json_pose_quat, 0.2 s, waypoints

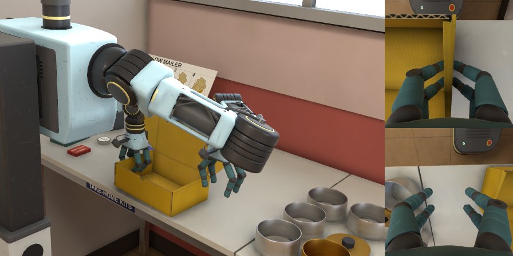R 355 -273 915, 0 0 -100, 1 100 0, 58, tips 19 -37 131, 19 37 131, -19 37 131, -19 -37 131. L 391 97 821, 0 0 -100, 1 100 0, 3, tips 19 11 128, 19 -9 128, -19 -9 128, -19 10 128. Base. Camera -632 -987 1520, 72 60 -35, 65 -75 6
{"right": {"position": [0.355, -0.273, 0.915], "rotation": [0.000, 0.007, 1.000, 0.001], "gripper": 0.058, "thumb": [0.019, -0.037, 0.131], "index": [0.019, 0.037, 0.131], "middle": [-0.019, 0.037, 0.131], "ring": [-0.019, -0.037, 0.131]}, "left": {"position": [0.391, 0.097, 0.821], "rotation": [0.000, 0.005, 1.000, -0.001], "gripper": 0.003, "thumb": [0.019, 0.011, 0.128], "index": [0.019, -0.009, 0.128], "middle": [-0.019, -0.009, 0.128], "ring": [-0.019, 0.010, 0.128]}, "base": [0.000, 0.000, 0.000]}

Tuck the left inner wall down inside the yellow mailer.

{"right": {"position": [0.359, -0.272, 0.914], "rotation": [-0.002, 0.007, 1.000, 0.000], "middle": [-0.019, 0.038, 0.131]}, "left": {"position": [0.394, 0.098, 0.819], "rotation": [-0.001, 0.005, 1.000, -0.001], "gripper": 0.000, "thumb": [0.019, -0.004, 0.121], "index": [0.019, 0.011, 0.117], "middle": [-0.019, 0.013, 0.116], "ring": [-0.019, -0.015, 0.111]}, "base": [0.044, 0.008, -0.002]}
